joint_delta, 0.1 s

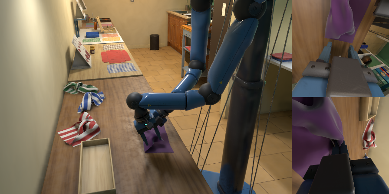R joints -46 -8 88 -40 -53 -27, 442 -6 841, 70 -1 -71, 71 0 70, 7. L joints -11 13 80 4 -112 -79, 430 136 876, -34 0 -94, -94 0 34, 55. Torso joints 792. Base. Camera 647 1065 1540, -18 -89 -42, -98 21 -2

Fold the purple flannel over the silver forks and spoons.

R531519511595459408498 B500500500
